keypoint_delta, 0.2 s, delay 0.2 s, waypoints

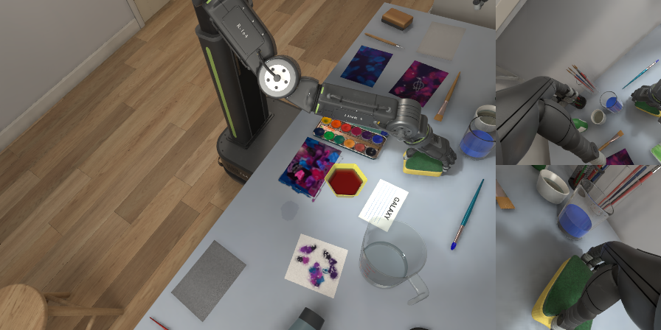R 348 821 481, 0 100 0, 98 0 -17, 77, tips 13 -9 103, 17 81 104, 3 79 105, -11 77 102, -24 76 91. L 337 463 635, 0 100 0, -81 0 59, 81, tips 13 10 103, 18 -89 104, 3 -90 105, -11 -90 102, -24 -88 86. Camera 1596, -13 84 52, 99 15 0

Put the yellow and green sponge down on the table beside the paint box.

R498502498496500502505500499t499484491i500521492m501524493r500528491l500522487 L499500499501500501501500501
